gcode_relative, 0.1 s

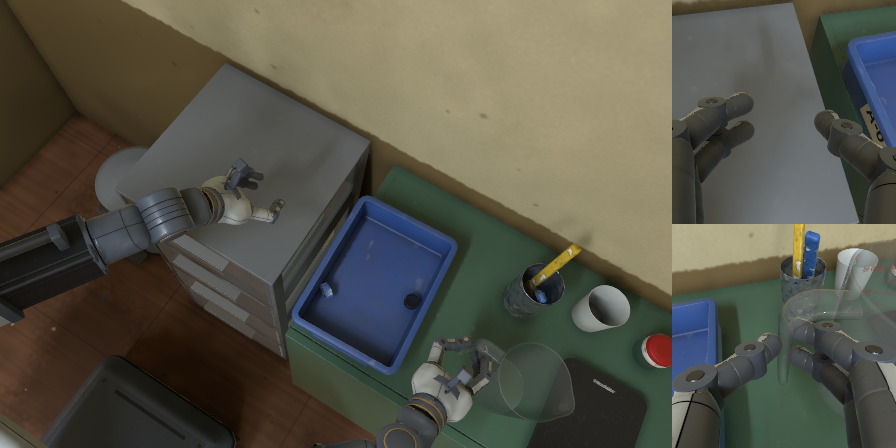R 612 -577 128, 88 -17 -43, -19 -98 1, 4, tips 0 -10 145, 12 11 146, -12 10 146. L 669 -134 127, 70 -17 -69, -24 -97 0, 45, tips 0 32 146, 12 -30 147, -12 -30 147. Camera 334 -431 1006, 37 16 -92, 52 -86 5

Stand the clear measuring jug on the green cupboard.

T1 G91 G1 X-0.8 Y-0.1 Z-14.8 A-1.6 B0.1 C0.3 S0.0
T2 G91 G1 X0.0 Y0.0 Z0.0 A0.0 B0.0 C0.0 S44.4
